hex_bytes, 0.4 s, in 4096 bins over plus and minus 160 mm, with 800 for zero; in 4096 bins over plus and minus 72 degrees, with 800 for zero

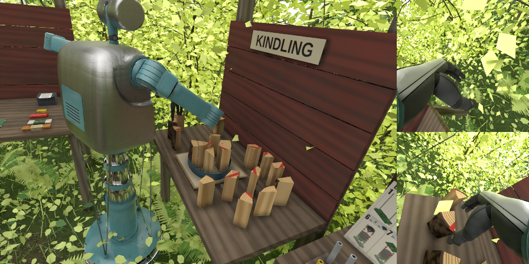R -91 521 1194, 0 100 0, 30 0 95, 78, tips 15 0 124, 21 93 125, 4 93 125. L -514 453 1531, 0 100 0, -20 0 -98, 62, tips 15 -8 124, 21 -85 126, 4 -85 126. Base. Camera 1487, 4 46 89, 100 -8 0

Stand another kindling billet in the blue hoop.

8D884182C7F78038BF2FF8008008008008008008008008008008008008008008005B4800800800800800800800800800800800800
